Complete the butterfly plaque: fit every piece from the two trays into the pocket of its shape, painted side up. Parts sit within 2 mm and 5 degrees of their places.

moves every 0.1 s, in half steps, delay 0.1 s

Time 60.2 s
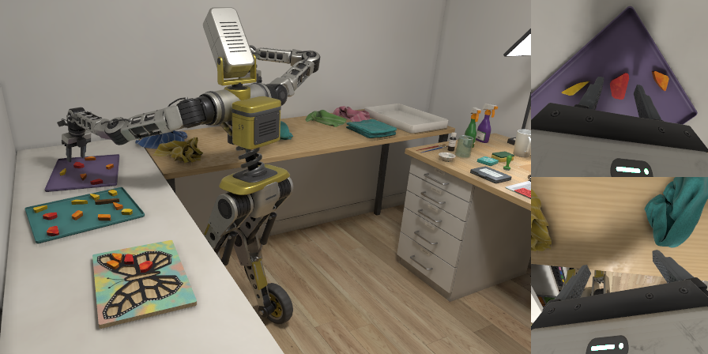C523 R478627789500600500569500573110e549580778 L290679705476596517558500582055e361629652

L500508500500500500495
L500516500
L502524500500500500495
L500524500
L500520500
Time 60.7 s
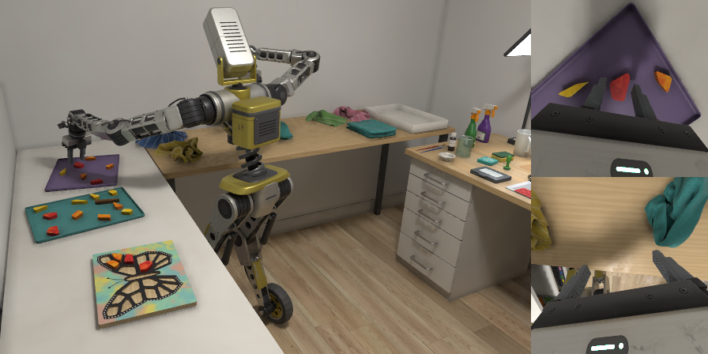C523 R478627789500600500569500573110e549580778 L290683705476596517558500582045e361630653

L500512502
L500506502
L500502500502500500495
L500500500
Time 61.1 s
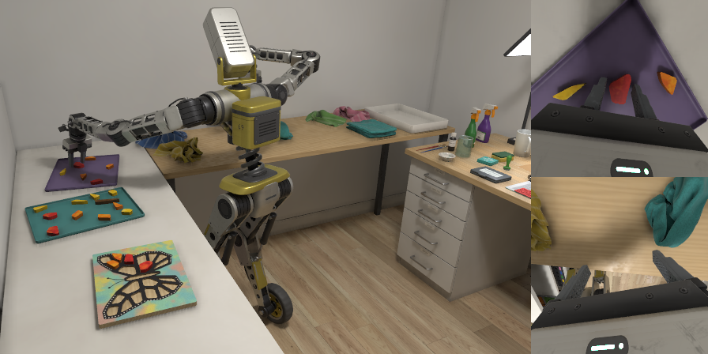C523 R478627789500600500569500573110e549580778 L290685705476596517558500582040e362631653

L500500500500500500495
hold
L500500500500500500495
hold
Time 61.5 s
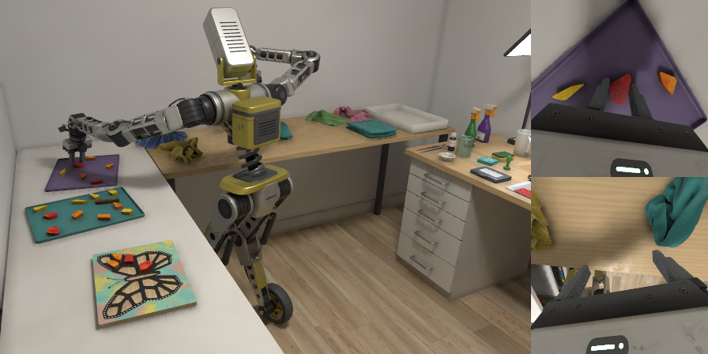C523 R478627789500600500569500573110e549580778 L290685705476595517558500582034e362631653

L500496500
L500480500
L500464498500500500495
L508460485500494500500
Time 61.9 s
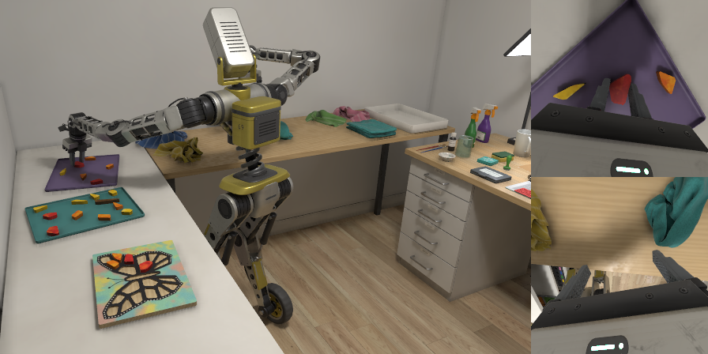C523 R478627789500600500569500573110e549580778 L290682705476595517558500582033e361630652

L518464468500486500500
L530470445500474498500
L541476422500462498500
L551484405500454498500e511504388
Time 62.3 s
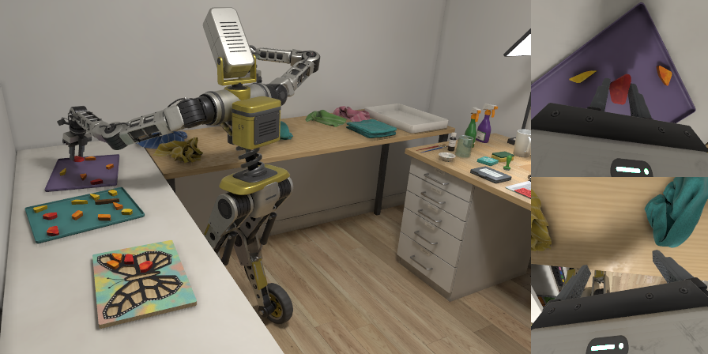C523 R478627789500600500569500573110e549580778 L295675696473595514545500589033e361632636

L558492396500448498500
L561498390498446498500
L561502390500448498500
L561502390500448498500
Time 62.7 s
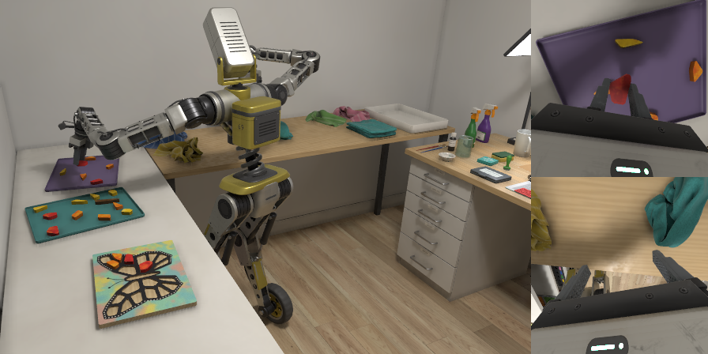C523 R478627789500600500569500573110e549580778 L307673674470595502508500600033e367630611

L563502390500446498500
L563500390500446498500
L563500390500446498500
L563500390500446498500
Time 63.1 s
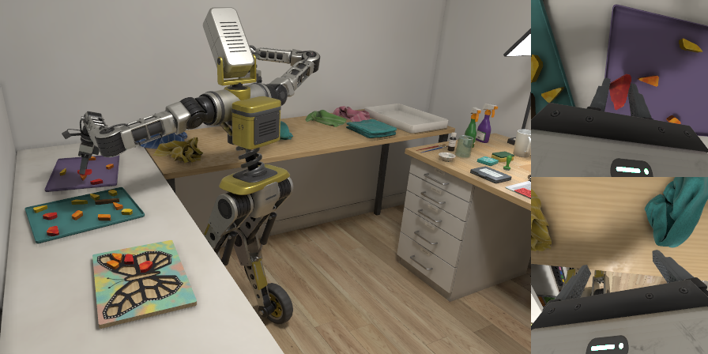C523 R478627789500600500569500573110e549580778 L321673650471595491469500595033e376612592

L563502390500446496500e549362461
L563500392500446498500e553382474
L563500392500446498500
L565500393500446498500
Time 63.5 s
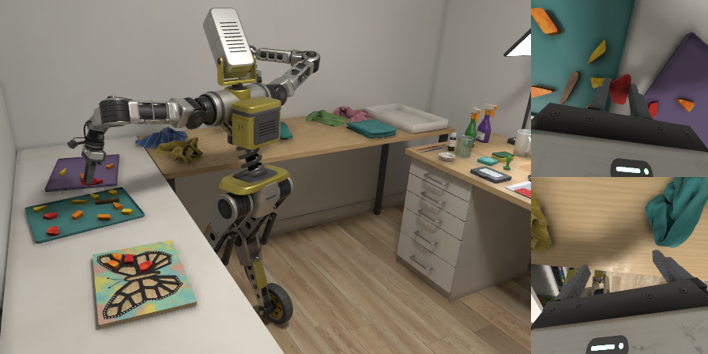C523 R478627789500600500569500573110e549580778 L335673627477595480434500575033e387585585

L565500393500446500500
L565500393500448500500
L562500394500448498500
L562500394500446498500
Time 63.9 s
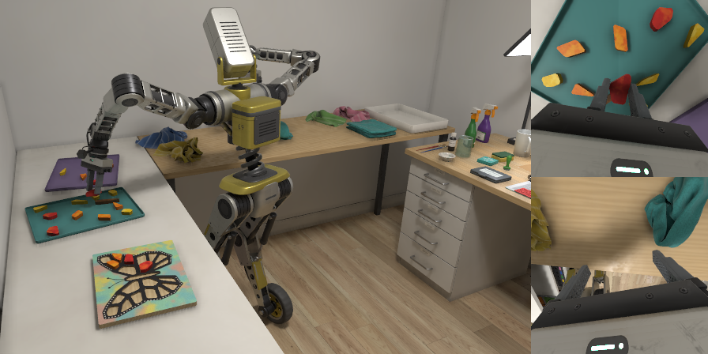C523 R478627789500600500569500573110e549580778 L349673603487596474410499544033e400571584

L564500395498446500500
L564498395498448500500
L564498397500448500500
L564500397500448500500
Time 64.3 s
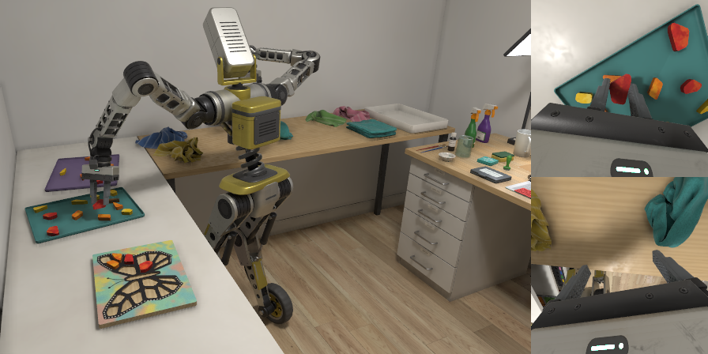C523 R478627789500600500569500573110e549580778 L363673580498596470400500504033e410564584

L564500397500448498500e538498488
L562500396500448498500e536506484
L562500396498448500500e532510485
L564500397498448500500
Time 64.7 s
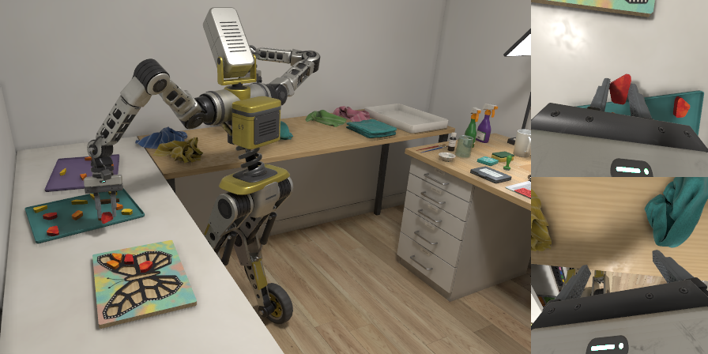C523 R478627789500600500569500573110e549581778 L378673558510596473406500465033e418565581

L564500399500448500500
L564500399500448500500
L562502398498448500500
L562508400498448498500
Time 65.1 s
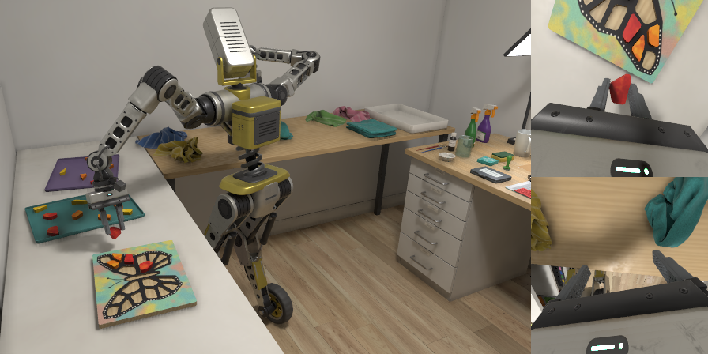C523 R478627789500600500569500573110e549581778 L392673535520596479427500431033e423571576

L561516402500450498500
L555520410500454500500
L547520423498460500500
L532514445498472500500
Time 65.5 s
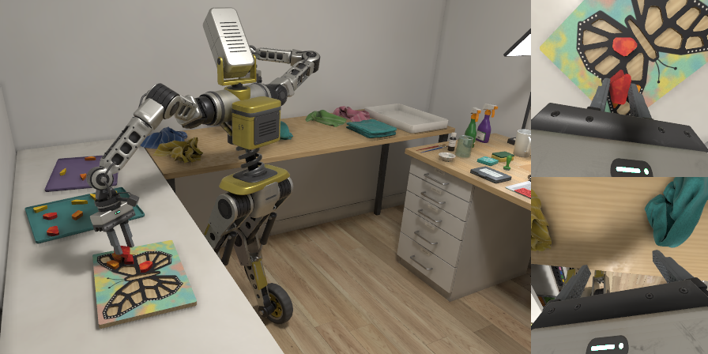C523 R478627789500600500569500573110e549581778 L405677515527596488457501410033e424585570

L520510466498484500500
L508506485
hold
hold
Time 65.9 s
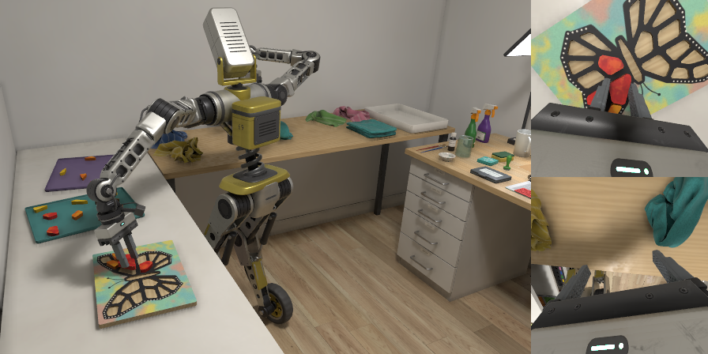C523 R478627789500600500569500573110e549581778 L409679509528596490467500406033e424590569

hold
L500504498500498500500
L498510498
L498514500
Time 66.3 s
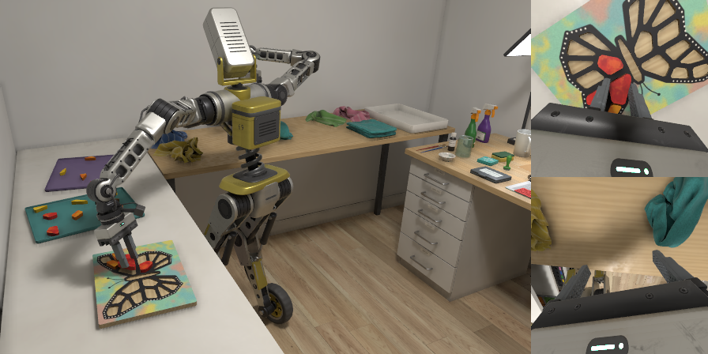C523 R478627789500600500569500573110e549580778 L409679509528596490468500405033e424591569

L498514500
L500512500
L500508500
L500506500
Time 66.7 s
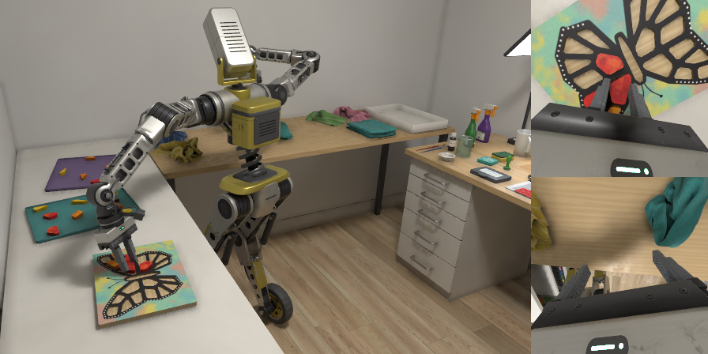C523 R478627789500600500569500573110e549580778 L409682509528596491468500405033e424593568

L500504500
hold
hold
L500500500500500500514
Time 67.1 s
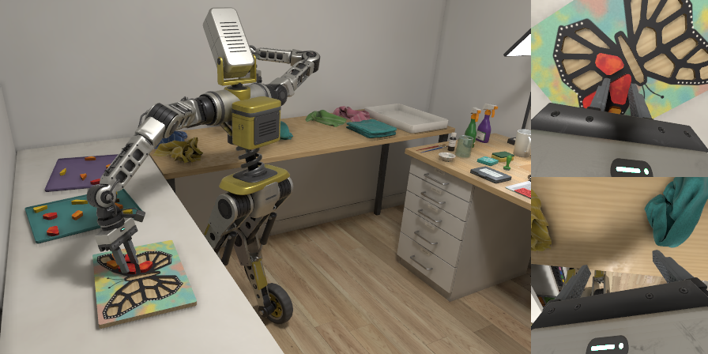C523 R478627789500600500569500573110e549580778 L409683509528596490468500405033e423594568

L500500500500500500506
L500498500500500500495
L500486500
L498470502
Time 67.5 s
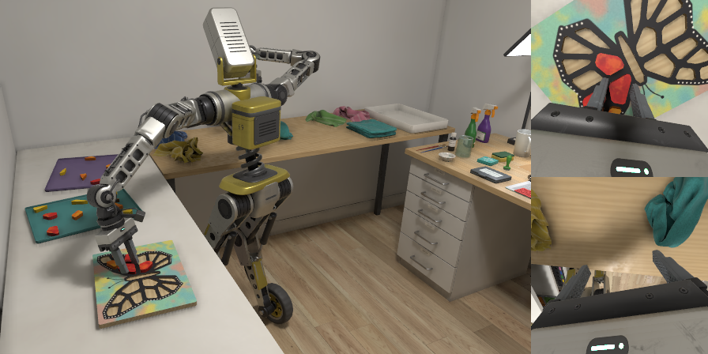C523 R478627789500600500569500573110e549580778 L408682509528596490468500405042e424593568

L487466511500506500497
L473470523502512502500
L449476541502524504503
L429478554502534504500
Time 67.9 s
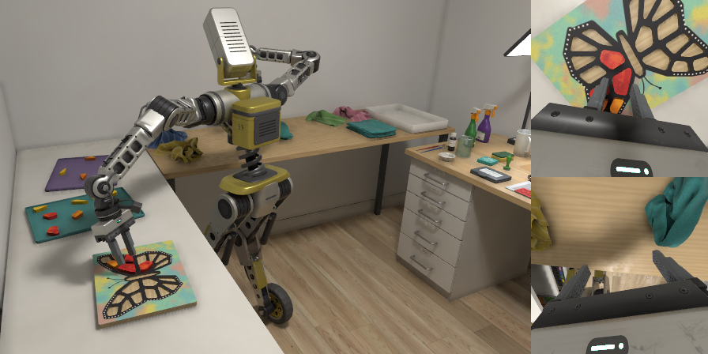C523 R478627789500600500569500573110e549580778 L404676512526596489462500408039e424585570

L412486568504542504500
L403494576505544507500
L398498579507546507500
L400500581507548507500
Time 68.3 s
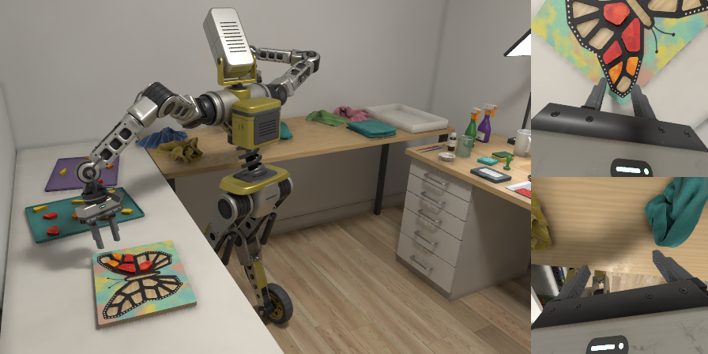C523 R478627789500600500569500573110e549580778 L384673527518597484435500424044e419578574

L400502581507548507500
L400500581506546505500
L398500581508546503500
L400502581508548503500
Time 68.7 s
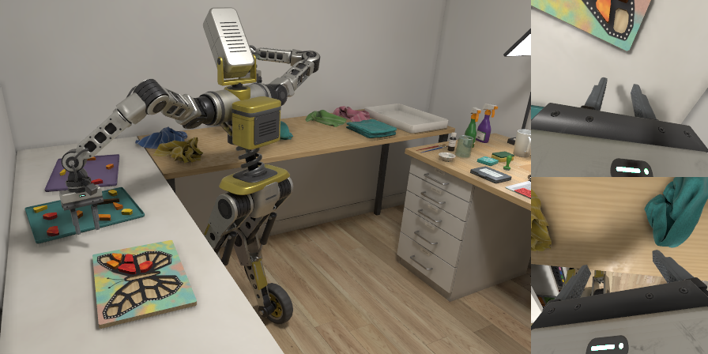C523 R478627789500600500569500573110e549580778 L362673545509598484412500452044e411578575

L400502581508548503500
L402500582508548503500
L400500581508546503500
L400500581508546501500
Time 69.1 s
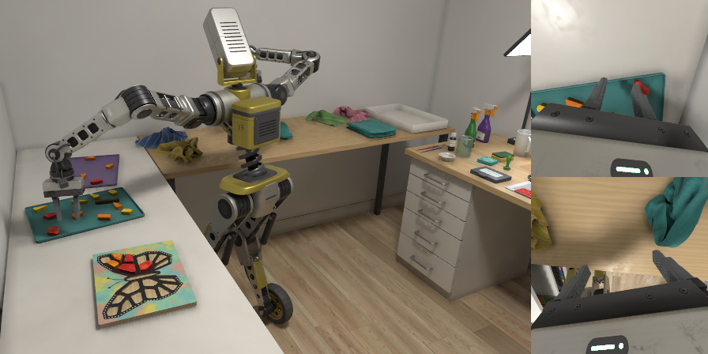C523 R478627789500600500569500573110e549580778 L340673563502599488401500487044e400585577

L402502582508548501500
L402504583508548501500
L402510583508548499500
L404516582508546499500
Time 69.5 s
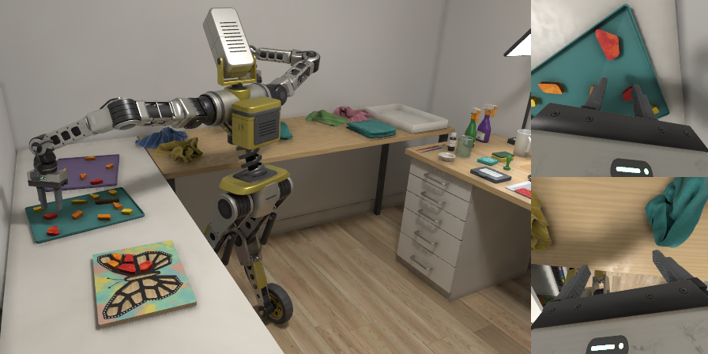C523 R478627789500600500569500573110e549580778 L318674581499600494403500523044e385598583

L411520572506542499500
L425522562504536498500
L449518545502526500500
L469512527502516500500
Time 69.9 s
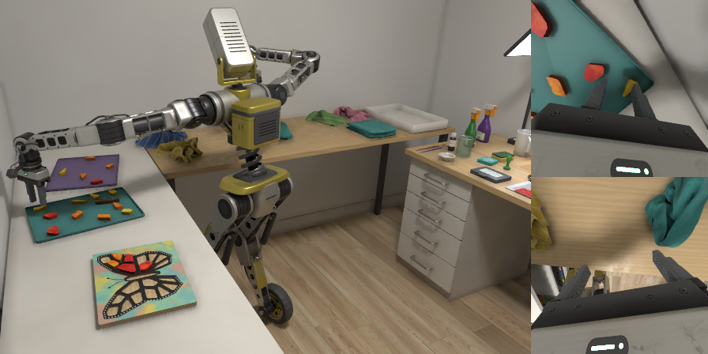C523 R478627789500600500569500573110e549581778 L301678596500600500414500551044e371614597

L485504510
L494502503
hold
hold
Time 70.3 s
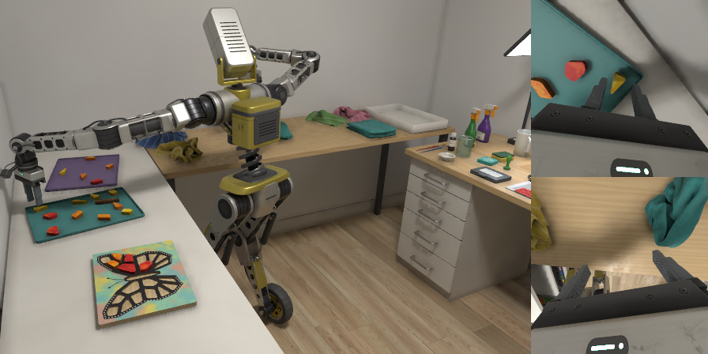C523 R478627789500600500569500573110e549580778 L298679598500600500416500555044e369616600

L500508500500500500495
L502516500
L502522500500500500495
L500524498500500502495
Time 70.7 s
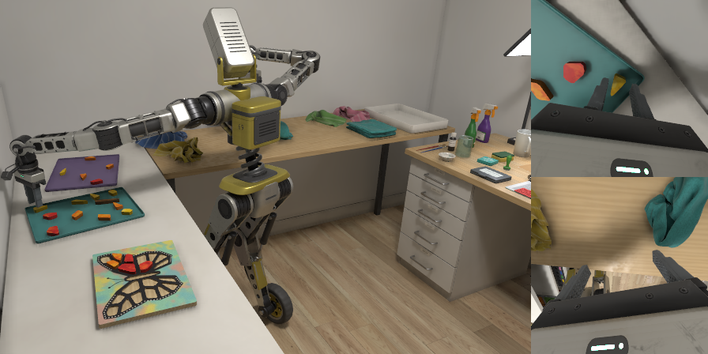C523 R478627789500600500569500573110e549580778 L298682598500600500416500555036e369617601

L500520500
L500512502
hold
L500500500500500500495
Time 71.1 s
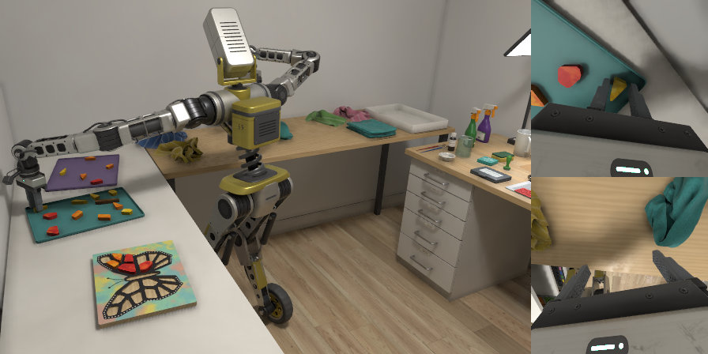C523 R478627789500600500569500573110e549580778 L298685598500600500416500555034e369618601

hold
L500500500500500500495
hold
L500500500500500500495
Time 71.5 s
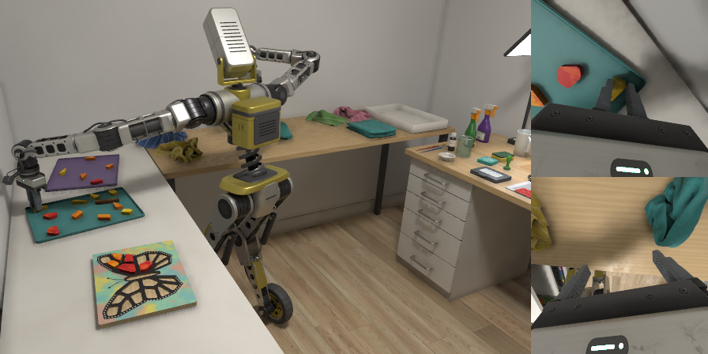C523 R478627789500600500569500573110e549580778 L298685598500600500416500555023e369618601

hold
L500498500500500500495
L500482500
L502466498500502500500
L513460491500508500500
L528464481500516500500
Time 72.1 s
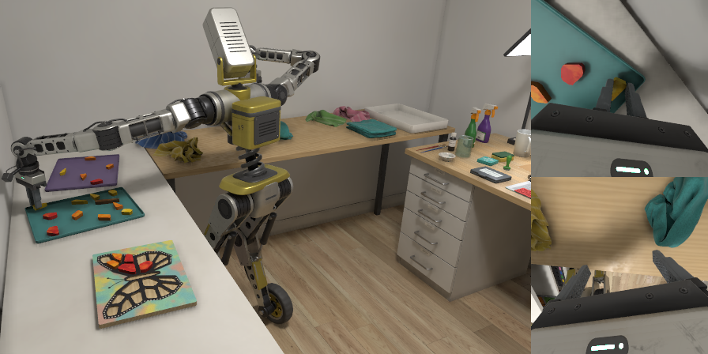C523 R478627789500600500569500573110e549580778 L299680597499600500417499556022e371615598

L554468466500528500500
L580474455500540498500
L599482445500550498500e578408434
L607490440500556498500
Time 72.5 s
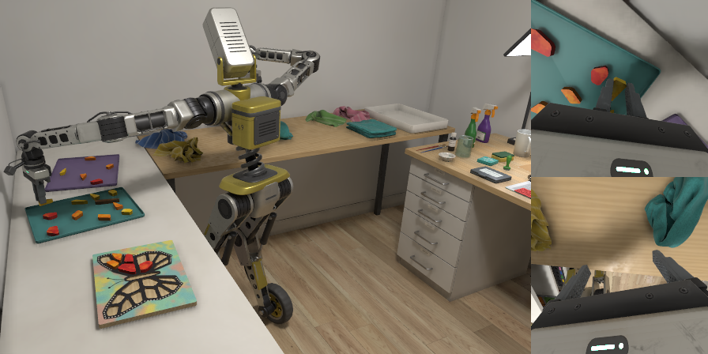C523 R478627789500600500569500573110e549580778 L312674589499600499433500574022e384599584

L612498436502558498500
L612500434502558498500
L610500436500558500500
L608500436500558500500
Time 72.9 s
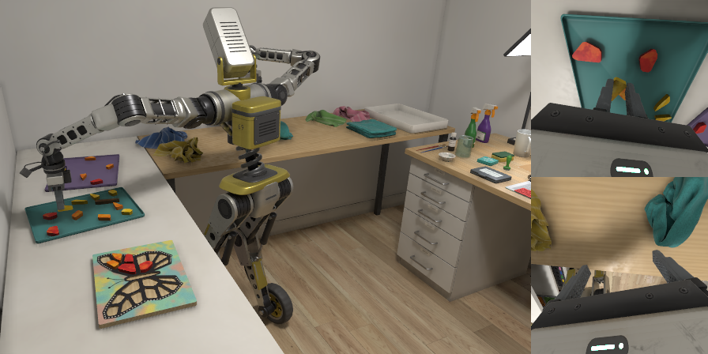C523 R478627789500600500569500573110e549580778 L336673576499600500471500596022e403585576

L610500436500558498500
L610500438500558498500
L608500438500558500500
L608500438500556500500
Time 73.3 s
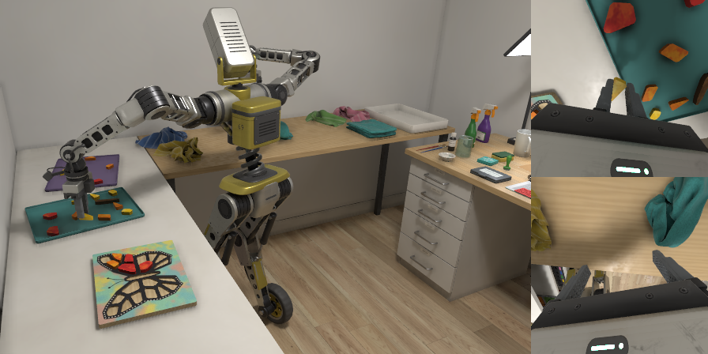C523 R478627789500600500569500573110e549580778 L360673562499600500514500599022e424581572

L599500443500552500500
L588502450500548498500
L586502451500548498500e524458519
L591502446500550500500e478416536
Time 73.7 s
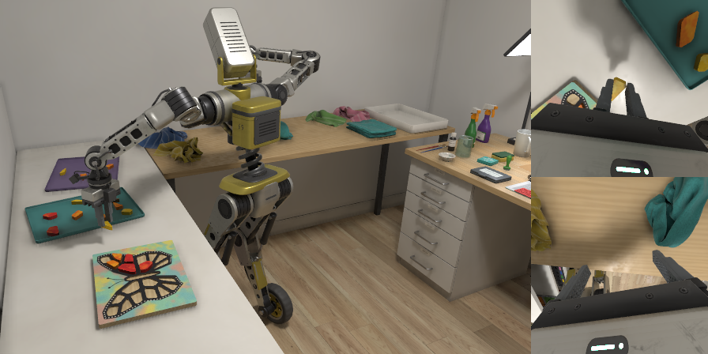C523 R478627789500600500569500573110e549580778 L381674551500600501550499586022e438578573

L598502439498552500500e468428535
L604508435498554502500e484464520
L604514437498556502500e499492506
L595516442498552500500e509508495
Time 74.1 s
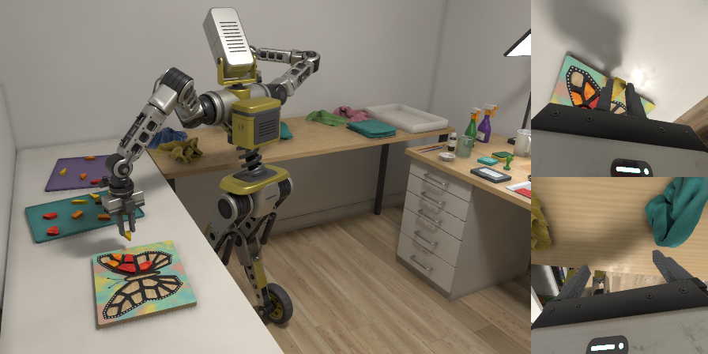C523 R478627789500600500569500573110e549581778 L403675538500600501579500561022e435569577

L578518454500544498500e511518489
L554516470500530498500e509516491
L532512484500518500500e505512494
L513506493e502504498
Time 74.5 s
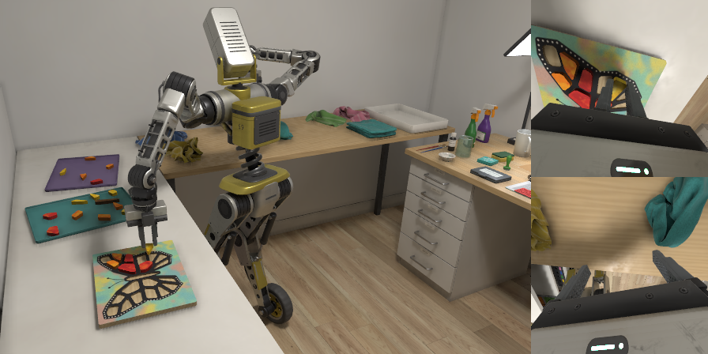C523 R478627789500600500569500573110e549580778 L418678529500600501593500537022e437572576

L502502498498502500500
L500500500
hold
L500500500
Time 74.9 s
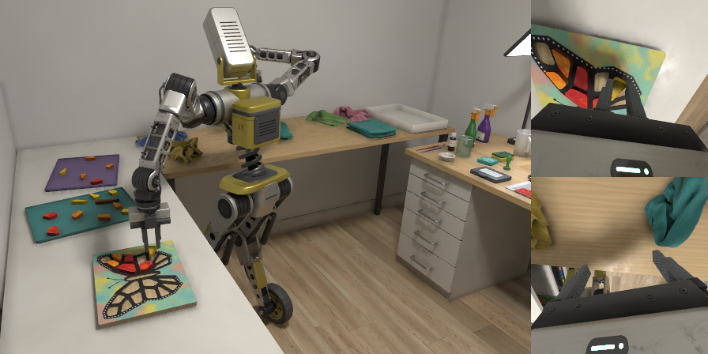C523 R478627789500600500569500573110e549580778 L419679529500600500594500535022e437572576

L500506500500502500500
L500510500
L498514498
L498514500e507514495
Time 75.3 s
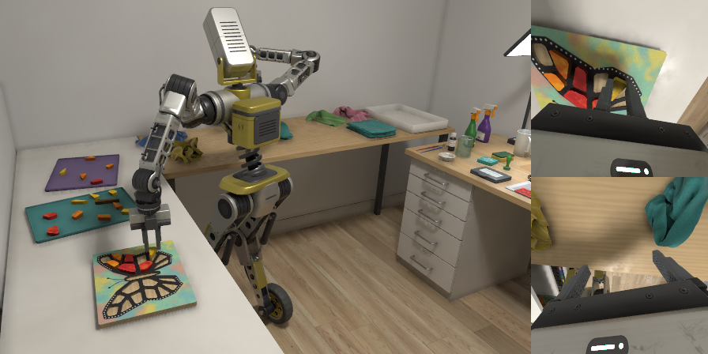C523 R478627789500600500569500573110e549580778 L419681529500600500594500534022e437573575

L500512500e511512495
L500508500e508508497
L500506500
L500504500
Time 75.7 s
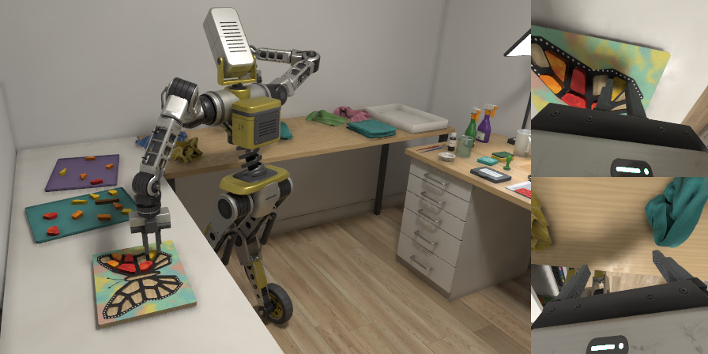C523 R478627789500600500569500573110e549580778 L419683529500600500594500534022e439575574

hold
hold
L500500500500500500514
L500500500500500500506
hold
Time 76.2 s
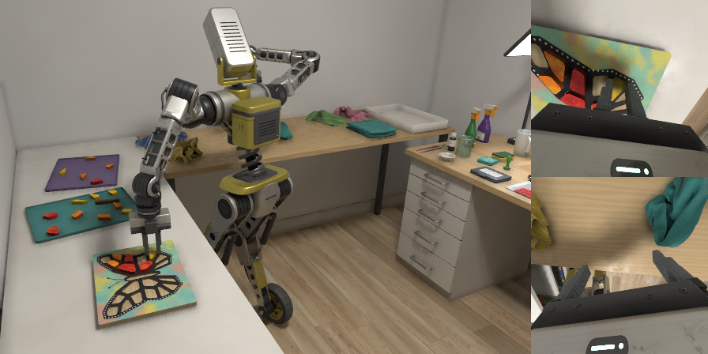C523 R478627789500600500569500573110e549580778 L419683529500600500594500534035e439576574

hold
hold
L500486500e493488505
L500464500e487472513
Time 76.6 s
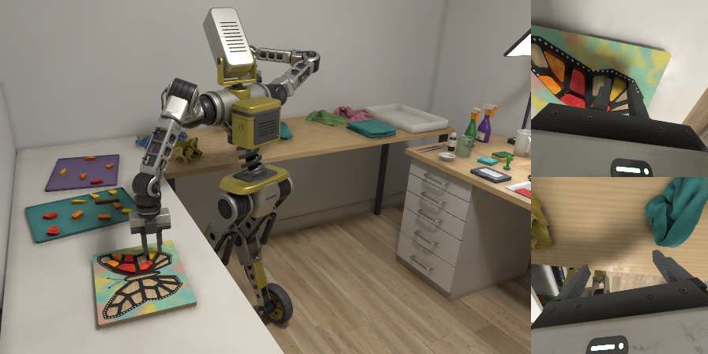C523 R478627789500600500569500573110e549580778 L419683529500600500594500534028e438575574

L491454507e482464518
L478458516e478464520
L458464530502498500500
L439468541502498500507
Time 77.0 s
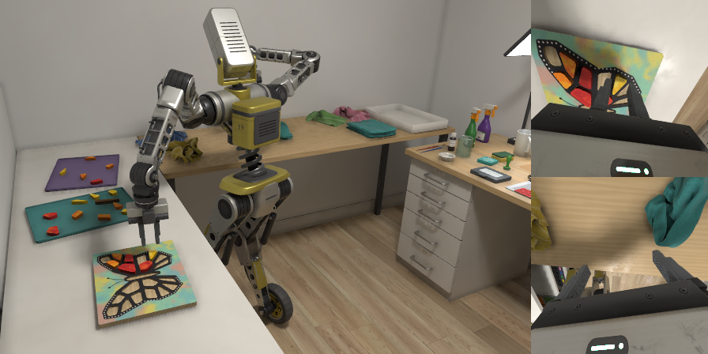C523 R478627789500600500569500573110e549581778 L416674531500600500594500534028e433566579

L421478553500496500500e470472519
L410488562500496500500e462478518
L404496564500496500500e458486513
L404500566502496500500e463494508
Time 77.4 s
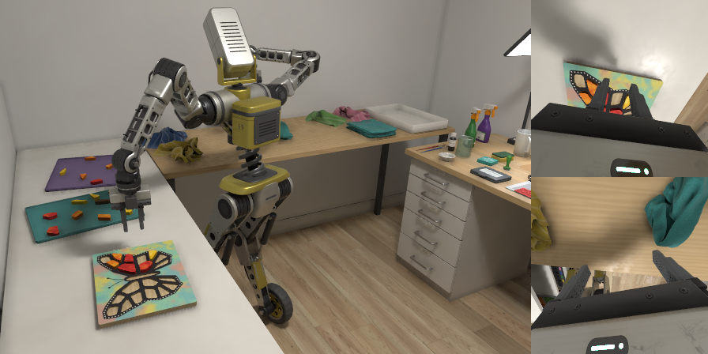C523 R478627789500600500569500573110e549580778 L398670543500600500593500536035e425561583

L406500566502496500500e461498508
L406500566500494500500e459502507
L404500564e457506505
L404500564500496500500e455510505
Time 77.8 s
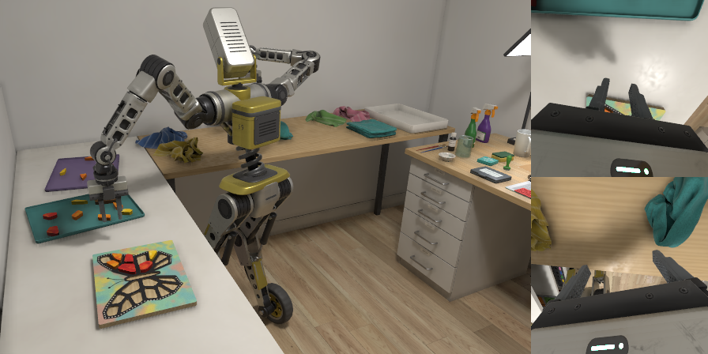C523 R478627789500600500569500573110e549580778 L377670557500600500592500540035e416561584

L406500564502494500500e453514505
L406500566e451518505
L404500564500496502500
L404500564500496502500
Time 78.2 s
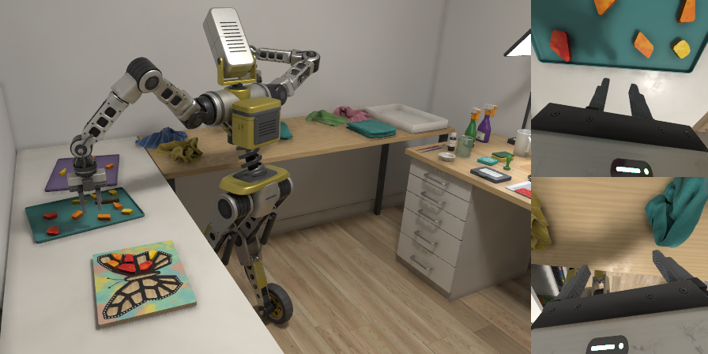C523 R478627789500600500569500573110e549580778 L356669571501600500590499543035e404565586

L404500564500494500500
L406500566
L413500561500496502500e443530520
L424500552500496502500e449530520
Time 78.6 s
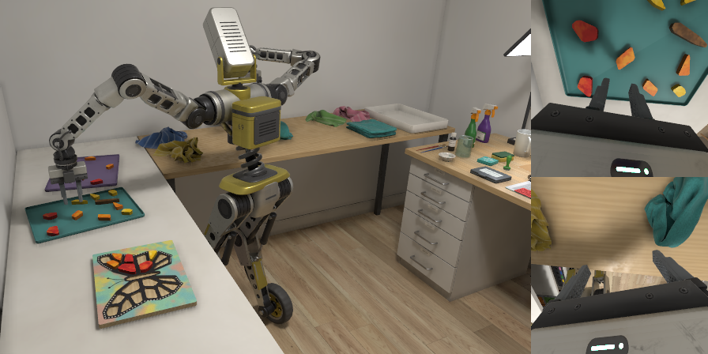C523 R478627789500600500569500573110e549580778 L335670585501600500589499546035e391571590

L441500538e462528514
L463500526
L481500512
L494500503
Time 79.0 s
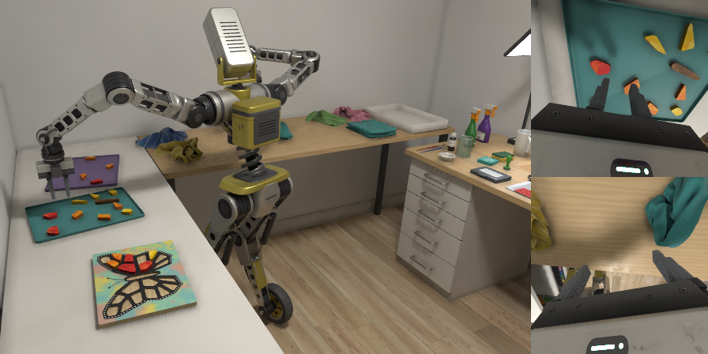C523 R478627789500600500569500573110e549580778 L324670592500600500588500547035e385576592

L500500500502498500500
hold
L500500500500500500500
B501500495
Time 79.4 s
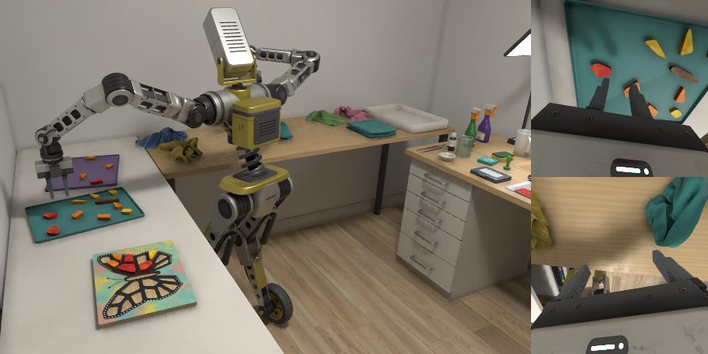C523 R478627789500600500569500573110e549580778 L324670592500600501588499548035e385576591

B502500483
B504500468
R502500500 L500498504 B505500454
B507500443
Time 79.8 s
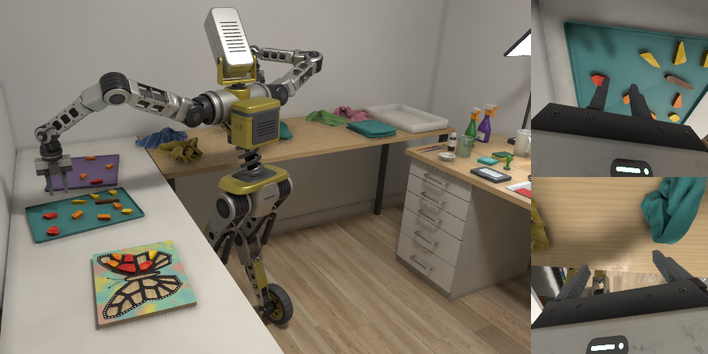C523 R485627790500600500573500568110e557581772 L318670604500600500591500542035e377576601

L500500502 B508499435
B509499431
R502502500 B508499429
L500500500 B508500431
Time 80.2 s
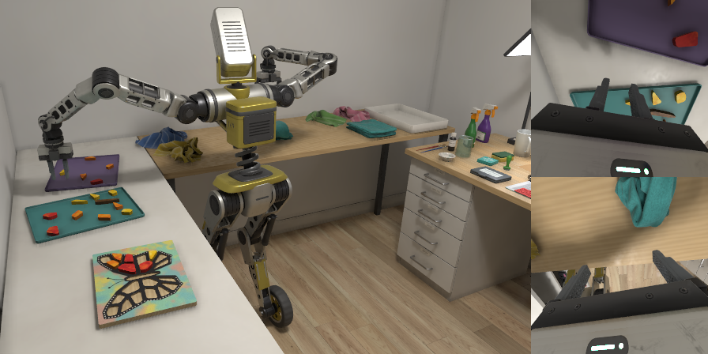C523 R506627789500600500585500552110e574581757 L305669640500600500597500523035e362576626

B508500437
B507500446
B505499457
R500498500 L500500498 B503500470
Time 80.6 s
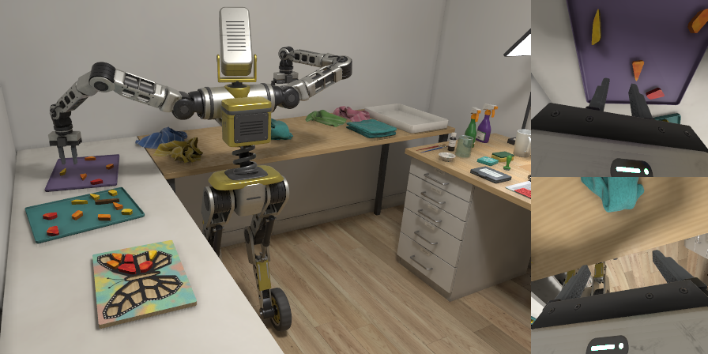C523 R524628784500600500593500536110e584581742 L300670675500600500600500505035e354576649

B501500486
R496500502 L498500496
hold
R500500500
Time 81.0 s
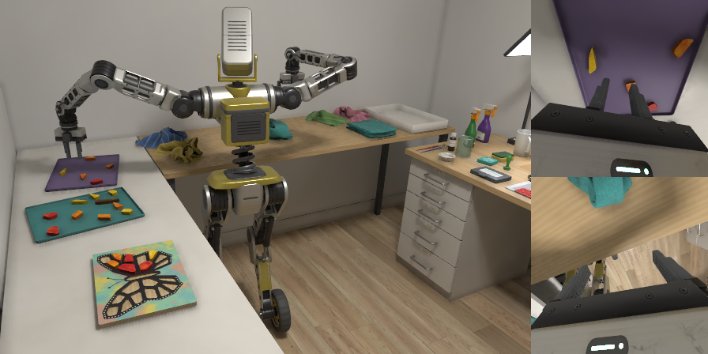C523 R528627783500600500595500532110e585580740 L300670681500600500600500501035e353576652

hold
hold
L486514500500498500500
L470528503500496500500
